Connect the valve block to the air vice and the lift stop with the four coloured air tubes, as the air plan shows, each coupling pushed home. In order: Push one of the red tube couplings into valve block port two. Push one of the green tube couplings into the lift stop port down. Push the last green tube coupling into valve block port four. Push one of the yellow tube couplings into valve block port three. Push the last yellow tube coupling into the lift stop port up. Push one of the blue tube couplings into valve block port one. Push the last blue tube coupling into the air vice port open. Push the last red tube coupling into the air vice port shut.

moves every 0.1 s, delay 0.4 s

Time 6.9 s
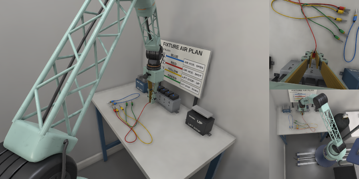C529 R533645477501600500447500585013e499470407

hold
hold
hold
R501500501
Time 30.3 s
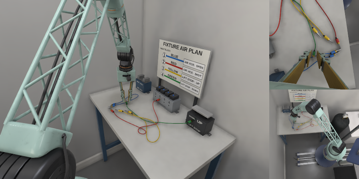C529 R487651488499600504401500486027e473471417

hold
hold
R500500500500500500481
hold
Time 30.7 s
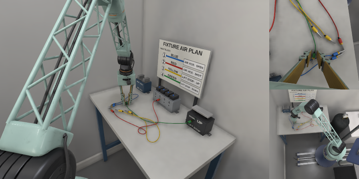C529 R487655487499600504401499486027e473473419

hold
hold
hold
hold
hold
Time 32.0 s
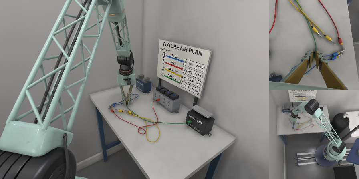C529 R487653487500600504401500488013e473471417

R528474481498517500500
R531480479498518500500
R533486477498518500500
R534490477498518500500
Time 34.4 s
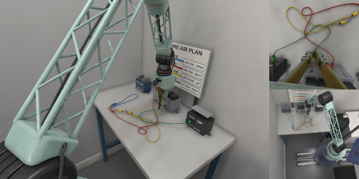C529 R545645457502600500448500585013e508465397

R502500501
R504500503501500500500
R505500504
R505500503
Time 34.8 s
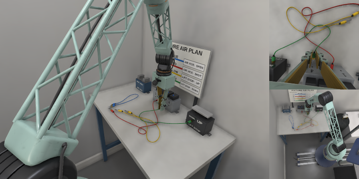C529 R545645457502600501448501585013e508465397

R505500503
R506500503
R506500503
R505500503
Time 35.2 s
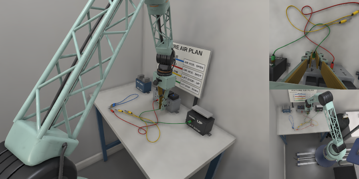C529 R547645458502600501448500585013e509466397

R504500503
R505500503
R505500503
R506500504
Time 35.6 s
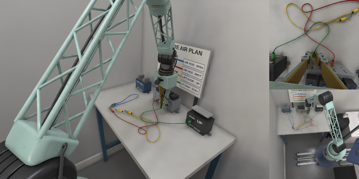C529 R549645459502600501448500585013e510467398

R506500504
R506500504
R506500504
R507500505
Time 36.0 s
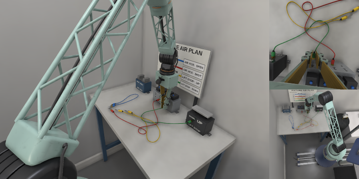C529 R551645460501600501448500585013e511468398

R508500505
R508500505
R508500505501500499500
R508500505
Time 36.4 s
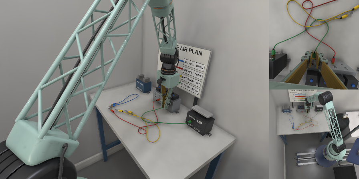C529 R553645461501600501447500585013e512469399

R508500505
R509500506
hold
R499500500501500499500
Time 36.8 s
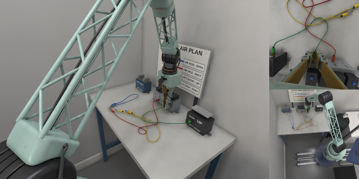C529 R555645463501600501447500585013e513470399

hold
hold
hold
hold
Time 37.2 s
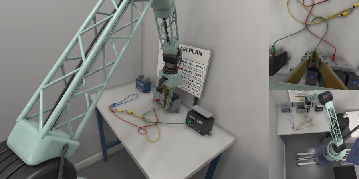C529 R555645463500600500447500585013e514470399

hold
hold
R499499499500500499514
hold
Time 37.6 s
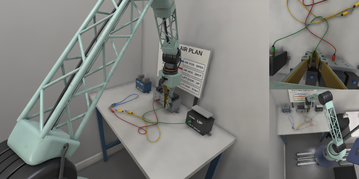C529 R555645463501600501447500585013e514470399

R498496498
R497493498
R493488496
R488484493
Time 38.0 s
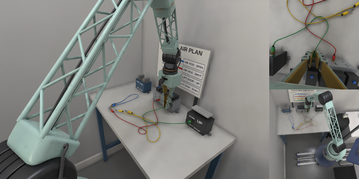C529 R555645463502600501447500585015e513469399

R483482491499497500500
R478482490499492500500
R476487492499486500500
R475491494500480500500
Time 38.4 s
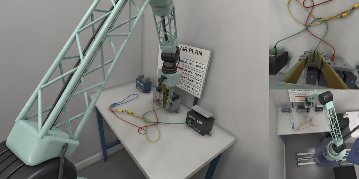C529 R553642462502600502447500585027e510465396

R476497498499475501500
R477499500499472501500
R477501501499471501500
R477501501500471501500
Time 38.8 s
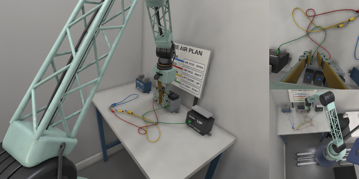C529 R544635458503600502435500576027e503458392

R478501501500471501500
R478501501500471501500
R478501501500471501500
R479501501500471501500
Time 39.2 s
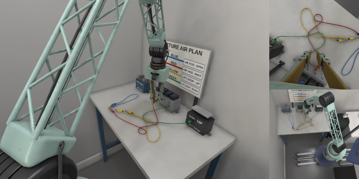C529 R534635458502600503410501543027e498456393

R478501501501471501500
R477501501501471501500
R478500501500471501500
R478501502500471501500
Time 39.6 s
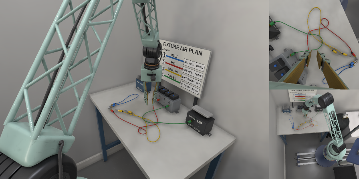C529 R524635459501600503400501500027e493455393

R477502501500472501500
R476503501500473501500
R474507501500475501500
R473511501500477501500
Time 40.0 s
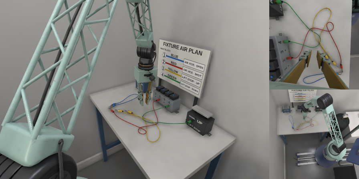C529 R515635459499600504409501458027e489454394

R475513501500481501500
R478512501500486501500
R484509500500491501500
R489506500501494501500
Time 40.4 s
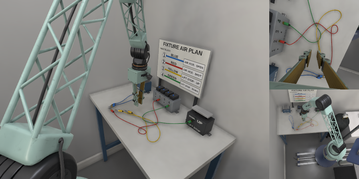C529 R504638460498600503432501426027e483455397

R495503500
hold
hold
hold
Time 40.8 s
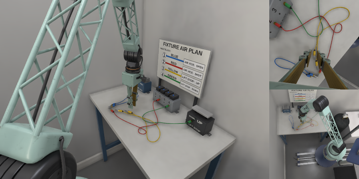C529 R496642460497600502448500415027e480456401

hold
R500508500499499500500
R500516501499497499500
R501524502499497499500
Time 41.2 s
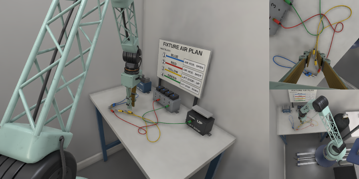C529 R495643460496600503449501414027e480456401

R501524500
R500520500
R500512500
R500505500
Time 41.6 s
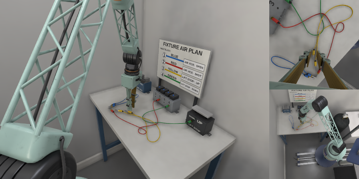C529 R495647461497600502451500413027e481461405

hold
hold
R500501500500499500480
hold
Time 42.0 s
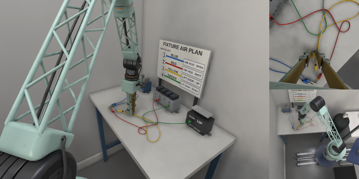C529 R495654461497600501452500412027e482465409

R500500500500500500500
hold
hold
hold
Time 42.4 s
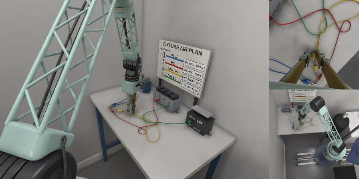C529 R495655461497600501452500412027e482465409

hold
hold
R500497500
R501493500
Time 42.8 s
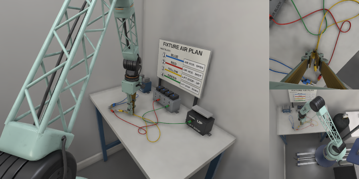C529 R495655461497600501452500412013e482465409

R504487500500503500500
R509482500500506500500
R516477501500511500500
R521475502500516500500
R524478501499522500500
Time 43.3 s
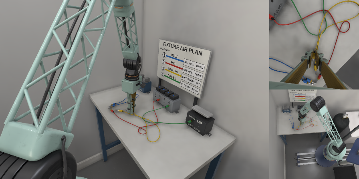C529 R496652461497600502451500413013e482463407

R525484502499526500500
R522490502499527499500
R518495501499528499500
R516498501500529498500
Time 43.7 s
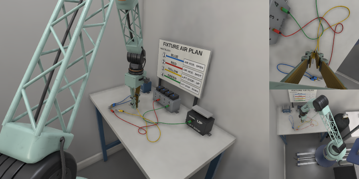C529 R504642461497600502432500427013e485457400

R516499501500529499500
R515499501500529499500
R515499501499529499500
R515499501499529499500
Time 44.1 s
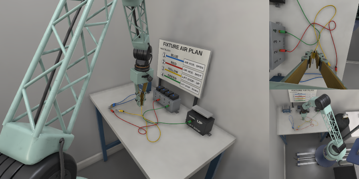C529 R513639461498600502408499461013e489457398

R516498502500529499500
R516498501500529499500
R515499501500529500500
R515499501500529500500
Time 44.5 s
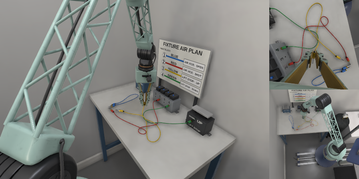C529 R519639462500600502400500504013e492458398

R516499501500529500500
R516500502500527499500
R516504504500525499500
R517507506500521499500
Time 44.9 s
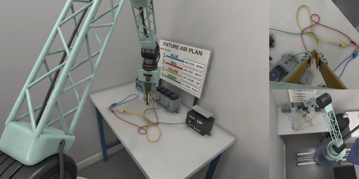C529 R526638462500600502411500546013e495459397

R518510508500517500500
R517512509500512500500
R514512509501509499500
R510509507501506499500
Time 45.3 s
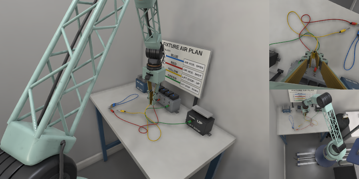C529 R533639464501600501434500575013e499461398

R507505504501503499500
hold
R501501500501501499500
hold
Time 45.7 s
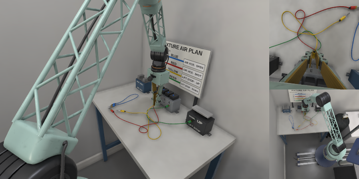C529 R539644467501600500446500584013e504467402

R500500500500500500500
R500500500
hold
hold
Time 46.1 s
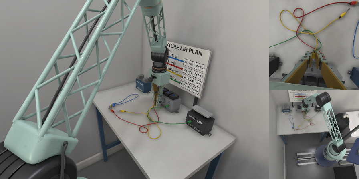C529 R540644467502600501447500585013e504467402

R502500501
R504500503499501500500
R505500504
R505500504
R505500503
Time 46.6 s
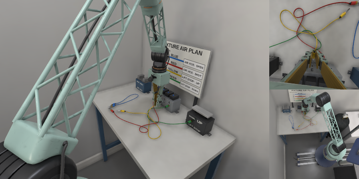C529 R540644468501600501447500585013e504467402

R505500503
R505500503
R505499503
R505500504
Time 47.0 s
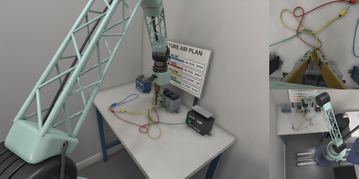C529 R542644469501600500448501585013e505469403

R505500504
R505500503
R506500503
R506500504
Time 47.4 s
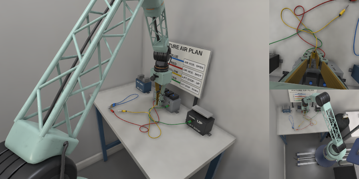C529 R544644470501600500448501585013e506470403

R506500504
R506500504
R507500504
R508500505
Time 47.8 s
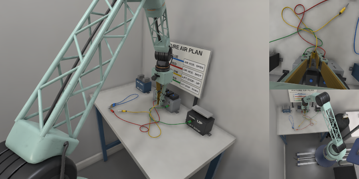C529 R546644471501600500448501585013e507471404

R508500506
R508500506
R508500506
R509500506
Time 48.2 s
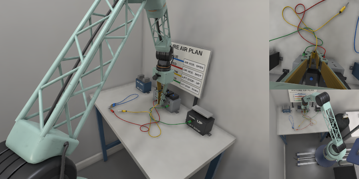C529 R547644472500600500448501585013e508472404

R509500506
R500500500501500499500
R499500500
hold
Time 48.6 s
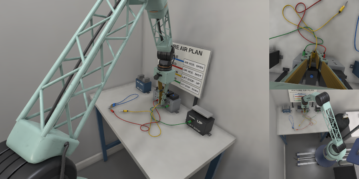C529 R549644473500600499448501585013e510473405

hold
hold
hold
R500499500502500499514
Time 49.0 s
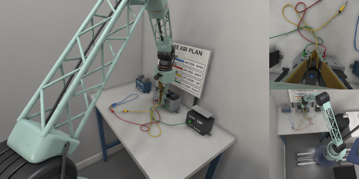C529 R549645473501600500448500585013e509473404

hold
R499496499
R497492498
R492486495
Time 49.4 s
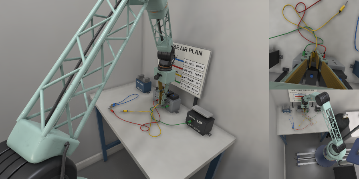C529 R549645473501600500448501585013e509473404

R487483492500499500500
R481481490500495500500
R478482490499491501500
R477488492499484501500
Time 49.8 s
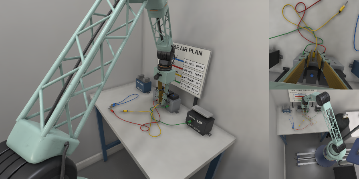C529 R548642473501600501448499585027e507470402

R478494493499478500500
R479498496499473500500
R480500499500470500500
R482501499500469501500
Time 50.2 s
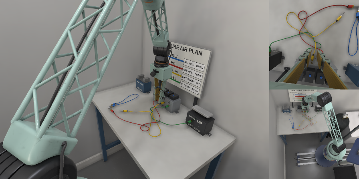C529 R540635469501600502440499580027e501462398

R482501498500470501500
R482501499500470501500
R481501500500470500500
R481501499500470500500
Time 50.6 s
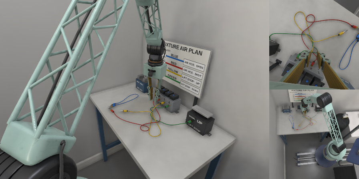C529 R531634468501600502413500549027e496459397

R481501499500469501500
R482501499500469501500
R482501499500470501500
R481501499500470501500
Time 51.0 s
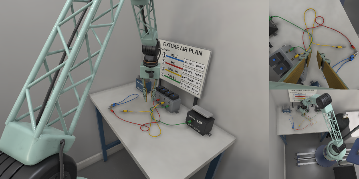C529 R523634467500600503400500505027e492458398

R482501499501470501500
R481501499501470501500
R482500499500470501500
R482501499500469501500
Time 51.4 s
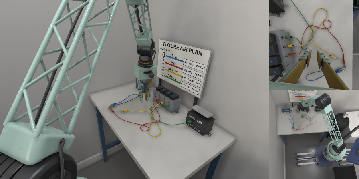C529 R515635467499600503408500460027e488457398

R481502498500470501500
R480502498500470501500
R480503499500471501500
R478506499500473501500
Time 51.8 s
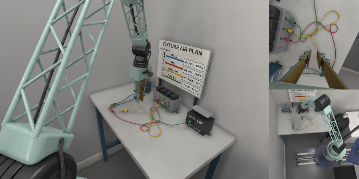C529 R508635467497600502435500424027e485456398

R475510499500475501500
R475513499500480501500
R477513498500485501500
R482510499500490501500
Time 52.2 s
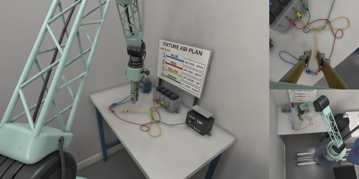C529 R499636466496600501474500403027e480456400

R489506499500494501500
R495503500500497501500
hold
hold
